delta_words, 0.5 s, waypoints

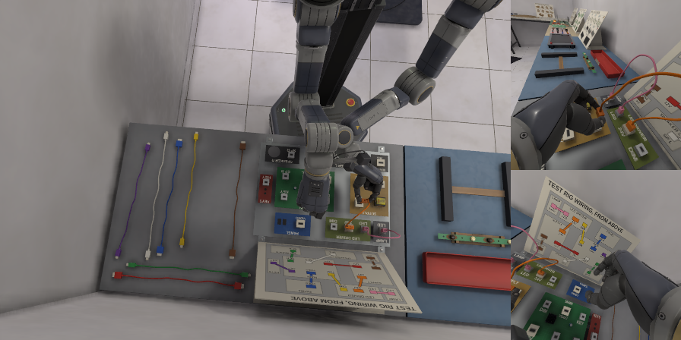R 178 955 143, 13 99 -2, -14 -1 -99, 22, tips 15 21 124, 15 73 125, 6 43 74, -10 40 66, -22 39 59. L 357 1109 182, -1 73 -68, -99 7 10, 8, tips 17 -30 124, 15 -60 126, 7 -45 63, -10 -43 56, -22 -42 51. Base. Camera 1206, 1 97 24, 100 -1 0

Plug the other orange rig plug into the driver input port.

R right 0 tipaway 0t500500500i500500500m500500500r500500500l500500500 L down 31 away 1 ccw 1 close 8t500489498i502511497r500500500l500500500 B500500500
